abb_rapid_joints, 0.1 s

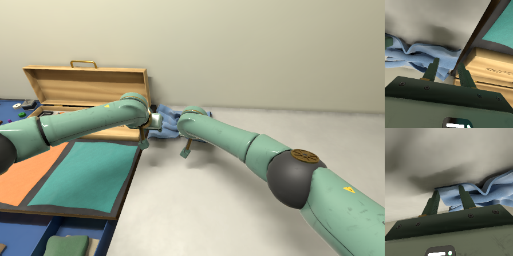R joints 79 -15 -90 35 62 -71 87, 662 61 818, 55 -4 -84, 7 100 0, 46. L joints 76 40 -81 87 66 -75 79, 645 239 854, 54 3 -84, -6 100 0, 46. Torso joints 290. Base. Head 9 43. Camera 167 13 1331, 72 11 -68, 15 -99 0
T_ROB_R: MoveAbsJ [78.7,-15.1,-90.0,34.7,62.5,-71.4,87.0], vmax, fine, tool0;
T_ROB_R: g_MoveTo 46.3;
T_ROB_L: MoveAbsJ [76.0,39.9,-80.5,86.9,66.1,-75.2,79.3], vmax, fine, tool0;
T_ROB_L: g_MoveTo 46.0;
Set_torso [289.9];
Set_base [0.0,0.0,0.0];
Set_head [8.7,43.0];

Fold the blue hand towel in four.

T_ROB_R: MoveAbsJ [78.6,-10.0,-90.1,42.5,62.2,-72.1,87.1], vmax, fine, tool0;
T_ROB_L: MoveAbsJ [76.0,39.8,-80.5,86.8,66.1,-75.3,79.3], vmax, fine, tool0;
